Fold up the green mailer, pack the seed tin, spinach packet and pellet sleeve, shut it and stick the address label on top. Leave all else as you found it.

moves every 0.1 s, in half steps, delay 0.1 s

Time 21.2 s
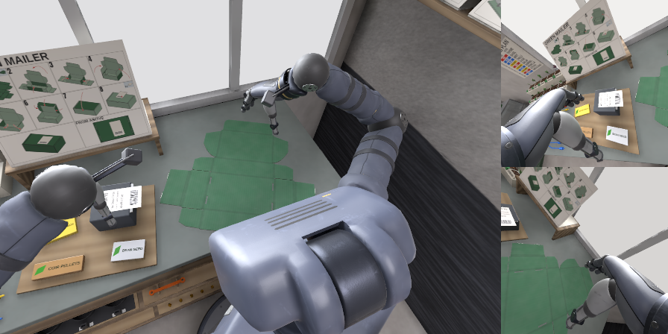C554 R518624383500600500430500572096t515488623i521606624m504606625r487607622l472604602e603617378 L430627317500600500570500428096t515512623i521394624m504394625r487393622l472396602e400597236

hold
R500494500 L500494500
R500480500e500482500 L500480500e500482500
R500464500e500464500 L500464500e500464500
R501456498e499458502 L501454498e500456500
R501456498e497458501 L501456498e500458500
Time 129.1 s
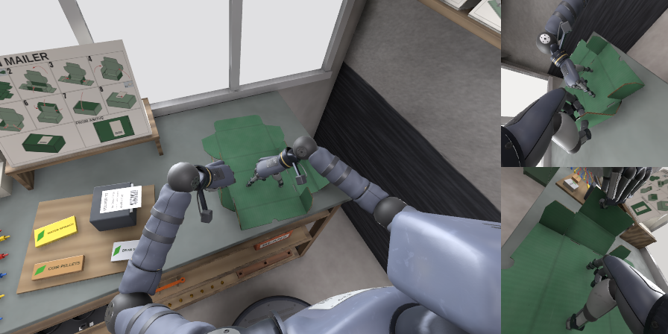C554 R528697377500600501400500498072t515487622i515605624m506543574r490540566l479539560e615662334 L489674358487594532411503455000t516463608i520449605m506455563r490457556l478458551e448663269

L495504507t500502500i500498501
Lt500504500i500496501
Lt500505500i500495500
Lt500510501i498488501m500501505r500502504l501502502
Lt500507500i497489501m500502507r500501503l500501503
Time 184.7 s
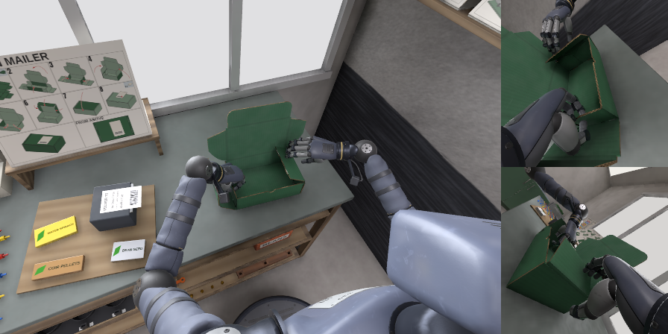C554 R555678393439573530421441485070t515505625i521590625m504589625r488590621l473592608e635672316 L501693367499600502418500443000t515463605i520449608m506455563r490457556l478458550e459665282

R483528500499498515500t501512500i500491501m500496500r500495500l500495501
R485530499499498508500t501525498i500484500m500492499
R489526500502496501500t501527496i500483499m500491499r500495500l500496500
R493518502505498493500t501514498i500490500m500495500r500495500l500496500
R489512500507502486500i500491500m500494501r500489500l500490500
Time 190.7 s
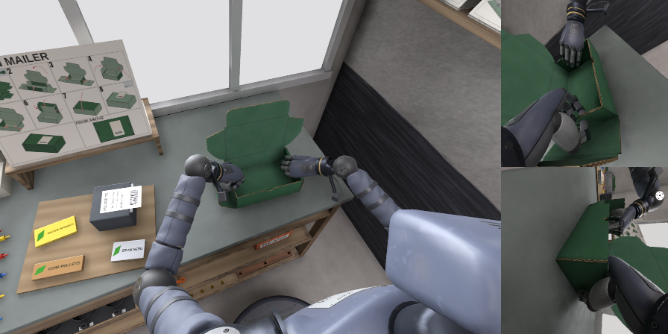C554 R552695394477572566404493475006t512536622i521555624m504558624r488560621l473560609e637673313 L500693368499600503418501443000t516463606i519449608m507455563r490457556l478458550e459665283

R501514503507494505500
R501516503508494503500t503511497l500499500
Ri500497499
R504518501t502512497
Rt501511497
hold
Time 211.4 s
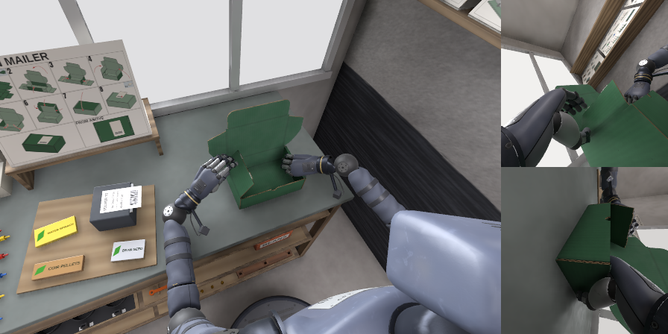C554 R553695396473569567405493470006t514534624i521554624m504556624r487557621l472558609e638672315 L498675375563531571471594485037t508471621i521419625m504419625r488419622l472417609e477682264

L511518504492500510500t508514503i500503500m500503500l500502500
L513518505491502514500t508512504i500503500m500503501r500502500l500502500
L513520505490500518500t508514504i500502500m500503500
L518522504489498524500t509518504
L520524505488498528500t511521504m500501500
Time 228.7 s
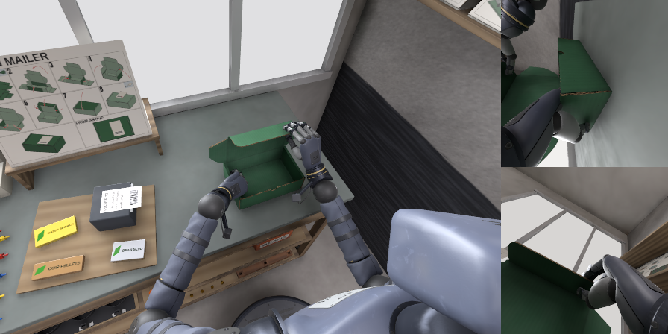C554 R542642391443503582499400503012t515534624i521562625m507561626r487560622l472559610e607687284 L499695374474571566410506457003t511463623i522445624m505444624r487442621l472441609e459674262

R537490492469504480500t500492501i500511499m498507500r500509499l500510499 L497510501t502478491i498509497m500504499r501503499l501502499
R535498504456504474500t500495500i500504500r500504500l500506499 L499508502t501489496i498505498m500502499r500502499l500501500
R535500508452506473500i500501501 L499506504t500500501i501501500m500501500r499500500l499500500
R535502508451506472500i500498501m499500500l500502500 L499504504t500501500i501499500m500499500r500499500l500499500
R535506510451506470500i500496500e583442591 Lt500502500i501497500m500497500r500497500l500497500
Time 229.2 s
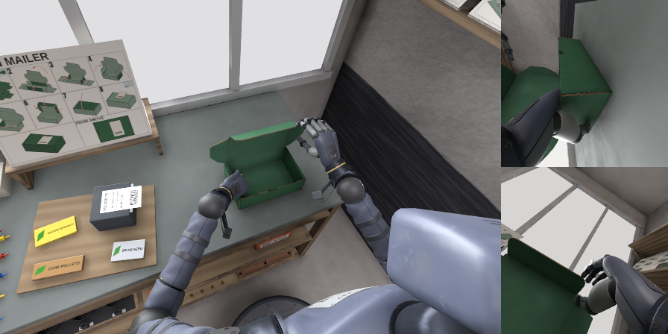C554 R552641389451541577480409536035t515523624i521576625m505572626r487572622l472573609e636680298 L499695374474571566410506458006t511465624i522445624m505443625r487441622l473441609e459674263

R533506509451506470500t500499500i500496500l500501500 L499502504t500499499i500499499m500499499r500499500l500499500
R533506509451506470500 L499500504t500501499i500498499m500498499r500498500l500498500
R533504509451506470500t500499500r500501500l500501500 L499498504t501509500i500491501m500492500r500492500l500490500
R532504511451506470500 L499498502t503512500i500490501m500491501r500491500l500489500
R527504507461504478500 L499498502t503509501i499491501m500492501l500492500
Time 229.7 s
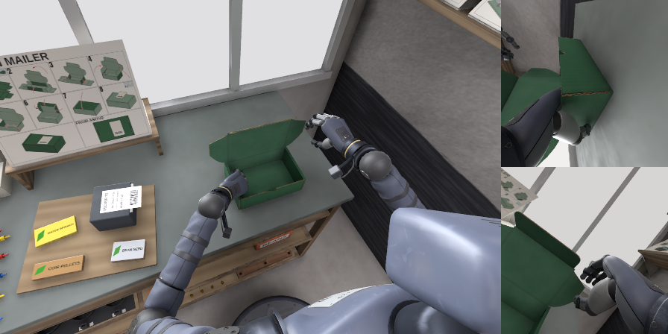C554 R563644391473582550462443573034t515522624i521571626m504572626r487572622l472575609e644663322 L499694374474570567409506458018t511470623i523438624m505437624r487435622l473434610e459674263

R514500503481502489500i500501500 Lt503503501i499496501
Li499498501
hold
Lm499500500
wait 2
R499498496 L500500500500502500500
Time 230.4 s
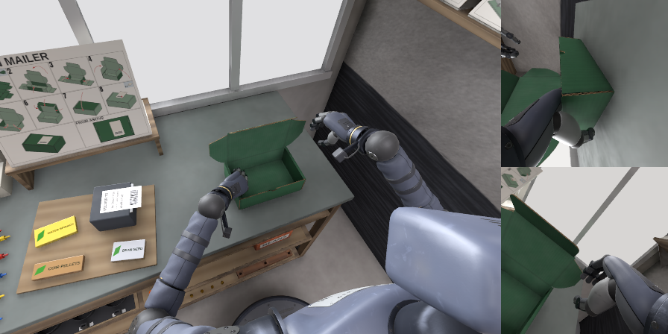C554 R565645391480590539459456580035t515522624i521572626m504572626r487573622l472575609e644661326 L499694375474569567409506458029t515476624i521432626m504431625r487431622l473429610e459674263

hold
hold
R507500515495490496500t500499501m500501500r500501500 L500448500
R515498529492482493500t500498501i500501500m500502500l500501500 L495398496501498496500t500501500i500498500m500498500r500498500l500498500
R520496535490480492500t500499500 L471396481502494488500e472482496
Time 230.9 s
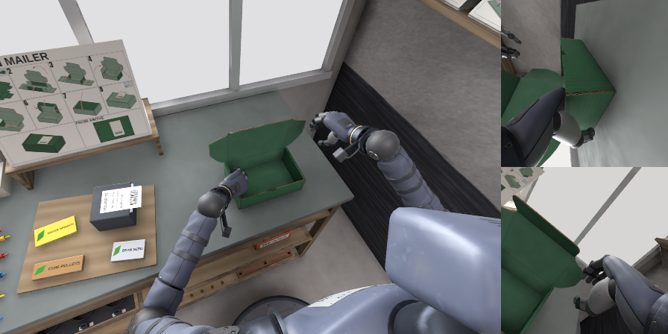C554 R566644393480591536454459579036t515521625i521572626m504572626r487573622l472575609e645657327 L499686375475569568409507459029t515476624i521432626m504431625r487431622l473428610e456671265

R518498532490480492500t500499500i500501500r500501500l500502500 L444420461502488475500t500504500i500496500m500496500r500496500l500496500
R517496531491480495500l500501500 L419448446502484465500i500496500
R517498531491480495500t500498500i500501500m500501500r500501500l500501500 L404474436504482459500t500504500m500497500r500497500l500497500
R517500531491478495500r500501500 L399486432505480457500t500504500i500496500m500496500r500496500l500496500e458470379
R518504532493478495500i500501500r500501500l500501500 L399490432503478456500e468464381
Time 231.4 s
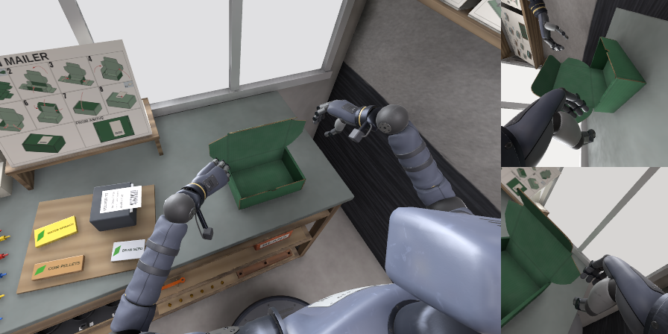C554 R571644401481595523437470571039t515520625i521574626m504574626r487574622l472576609e648650333 L480670361487573567421533448039t515480624i521426626m504427625r487426622l473424610e444665242

R523508531496478499500 L399496431497472461500t500505500i500495500m500495500r500495500l500495500e479462391
R522512529499478502500 L402502429489466466500l500497500e493468404
R521514524502478505500 L413510429476462472500t501506500i499495500m500495500r500495500l500495500e506478424
R522518523506480508500m500501500r500501500 L422516432464458477500t501503500r500497500l500497500e510488446
R519524517506482513500 L426522434458454481500t500505500i500495500m500495500r500495500l500495500
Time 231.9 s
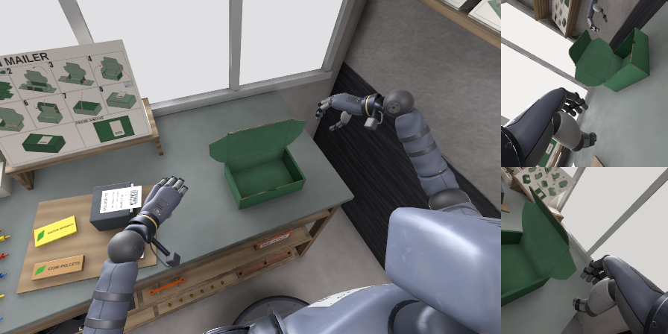C554 R577647409475595517423470556041t515519625i521574626m504574626r487575622l473577609e649648333 L455670341493583555455547424052t515487624i521420626m504420625r487419622l473417610e442657219

R519526513508482513500 L428524434457454483500t500503500i500497500l500498500
R517524512510484514500 L427524436457456483500t500506500i500495500m500495500r500494500l500495499
R516526510510484514500 L425524435457456483500t500503500r500497500l500497500
R516526510510484514500 L425524435457456485500t500506500i500494500m501495500r500495500l500495499
R516524510508486513500 L432524440459458485500
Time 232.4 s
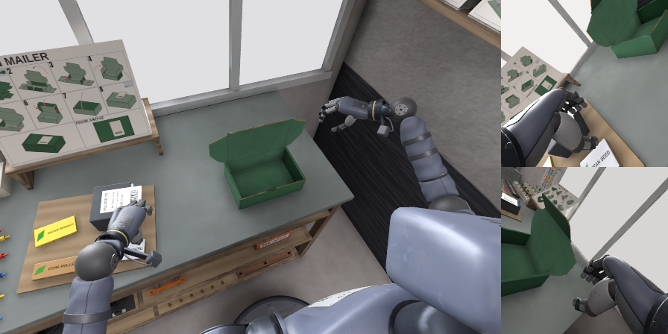C554 R580653412461590519420457542041t515519625i521574626m504575626r487576622l473577609e649652330 L437676324494598520494520402063t515492624i521414626m503414625r487413622l473411609e442653214

R509516505506490508500 L458514462474474491500
L484506486m500499500
R500500500500500500500
hold
hold
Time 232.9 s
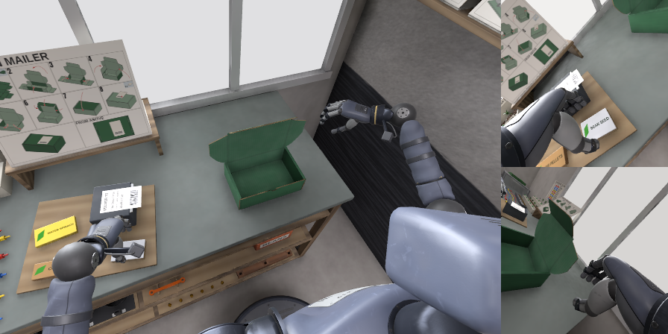C554 R582656414454587520420450534041t515519625i521574626m504575626r487576622l473577609e648654329 L428679314500600500514500401071t515496624i521410626m504411625r487410622l473408608e439650213

L500502500500498500500
L500512500
L500530500500502500500
L500544500
L500548500500502500500
L500544500500502500500
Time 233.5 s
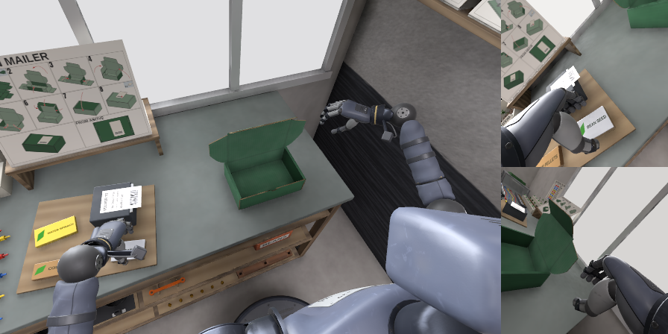C554 R582656414454587520420450534041t515519625i521574626m504575626r487576622l473577609e648654329 L428686314500600500514500401071t515496624i521410626m504411625r487410622l473408608e441652213

L500540500
L501528498
L500512500
hold
hold
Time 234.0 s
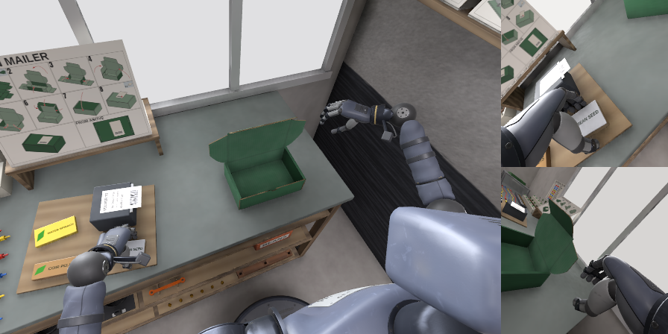C554 R582656414454587520420450534041t515519625i521574626m504575626r487576622l473577609e648654329 L428694314500600500513500401071t515496624i521410626m504411625r487410622l473408608e443654212

Lt500492500i500507500m500508500r501508500l500508501
Lt500488500i500511500m500512500r501512500l500512501
Lt500488500i500511500m500512500r500511500l499512500
Lt500491500i500509500m500505500r500505500l499503500
Lt500496500i500501500m500499500r500501500l499501500
Lt501486498i500504499m500501499r500502499
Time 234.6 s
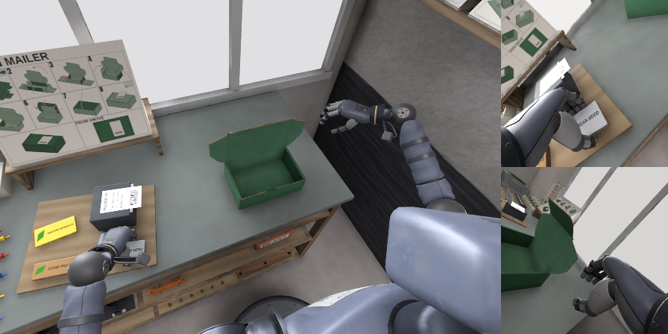C554 R582656414454587520420450534041t515519625i521574626m504575626r487576622l473577609e648654329 L428694314500600500513500401053t515488625i521420626m504421625r487421622l473421609e443654212

Lt501477497i500508499m500504499r500503499l500501500
Li500510499m500506499
Lt500477495i500514498m500510498l500503500
hold
Ll500503500
Lt500477496
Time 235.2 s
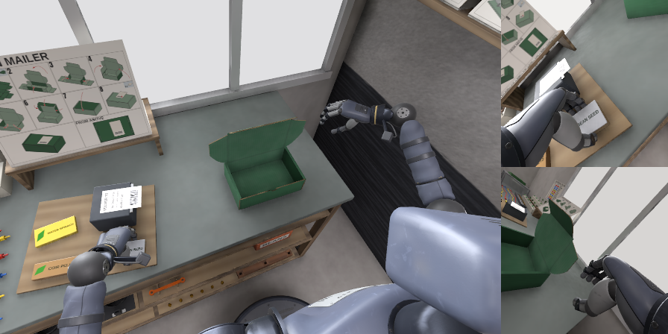C554 R582656414454587520420450534041t515519625i521574626m504575626r487576622l473577609e648654329 L428694314500600500513500401051t516486624i521420625m504420625r487421621l472423609e443654212

Lm500508499
L502470501
L503418503
L521396520
L552414546500498500500
R502500501 L575446569498494499500
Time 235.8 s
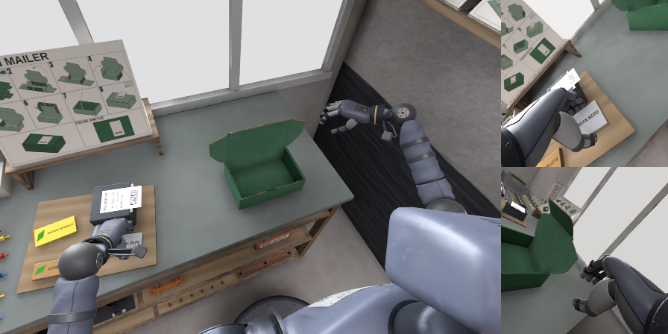C554 R582656413454587520420450534041t515519625i521574626m504575626r487576622l473577609e648654329 L432678318500600500513500401051t515486624i521420625m504421625r487421621l472424609e436648218

L586472581500494500500e471500600
L589486584500494500500e496530613
L593488586501494498500e519548626
L595486586503496499500e537550630
L595488585502496501500
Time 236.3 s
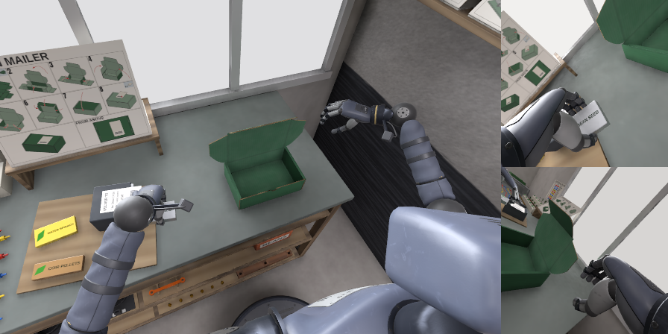C554 R582656414454587520420450534041t515519625i521574626m504575626r487576622l473577609e648654329 L456671340500600499519499402051t515486624i521420625m504421625r487421621l472424609e436655251

L600490578502494501500
L607494570500492500500
L611500563500492500500t499476495
L613502557502492501500
L613502553502492501500
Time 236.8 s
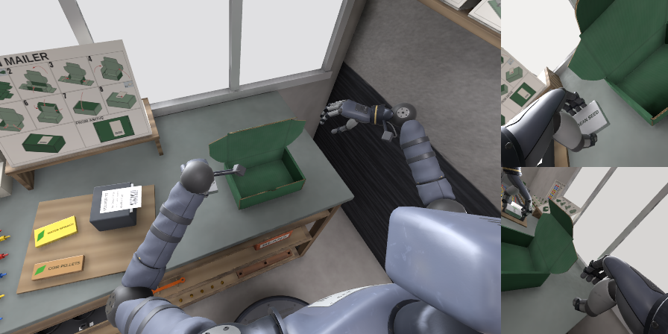C554 R582656414454587520420450534041t515519625i521574626m504575626r487576622l473577609e648654329 L485670361500600499526499403051t515486624i521420625m504420625r487421621l472424609e455662282

L614504551500492500500
L615504551501490498500
L617504552503490499500e571474574
L610512549502492501500e547456570
L592530545500494500500e552470550
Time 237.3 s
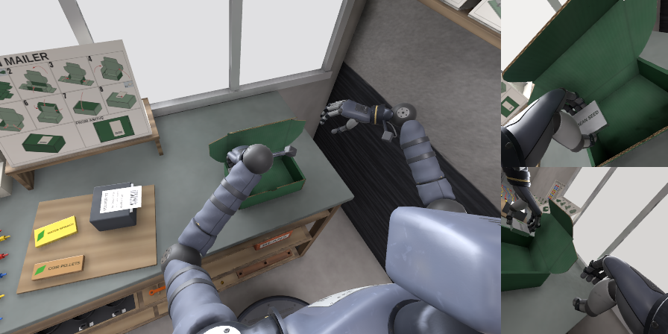C554 R582656414454587520420450534041t515519625i521574626m504575626r487576622l473577609e648654329 L517671376499600500534500406051t515486624i521420625m504420625r487420621l472424609e476658303

L565534532501496498500e548492526
L530518513
hold
hold
L498500499500500500500
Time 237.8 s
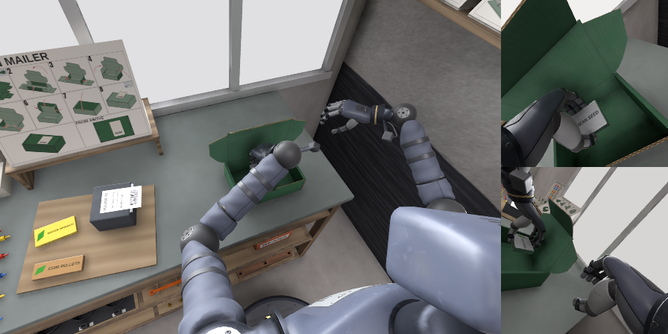C554 R582656414454587520420450534041t515519625i521574626m504575626r487576622l473577609e648654329 L528676381500600500537500407051t515486624i521420625m504420625r487420621l472424609e482657306

hold
hold
hold
L501530498
L503560499
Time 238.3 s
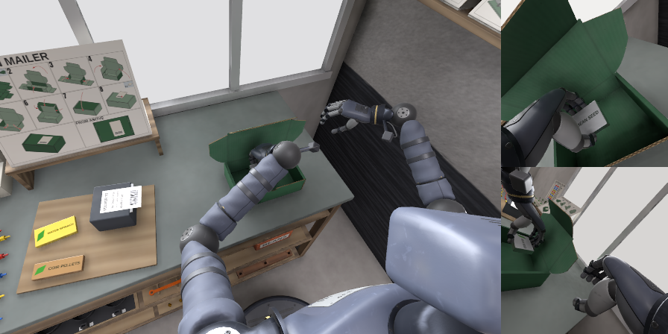C554 R582656414454587520420450534041t515519625i521574626m504575626r487576622l473577609e648654329 L528677381500600500537500407051t515486624i521420625m504420625r487420621l472424609e482658306

L503570499
L502564501501500498500
L500548500
L499528497t500482497i499510499m501507498r501502500
L500512500t500494500i500503500m500502500r500501500
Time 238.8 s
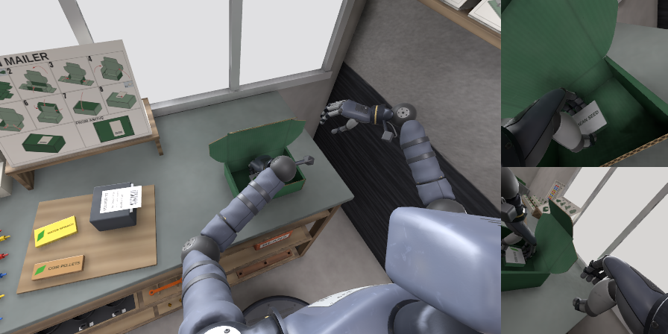C554 R582656414454587520420450534041t515519625i521574626m504575626r487576622l473577609e648654329 L529693381500600500537499407051t515486624i521420625m504420625r487420621l472424609e483663301

Lt500501500i500499500m500499500r500499500l500499500
Lt500502500i500498500m500498500r500498500l500497500
Lt500502500i500496500m500496500r500496500l500496500
Lt500503500i500496500m500496500r500495500l500495500
Lt500506500i500495500m500495500r500494500l500489500
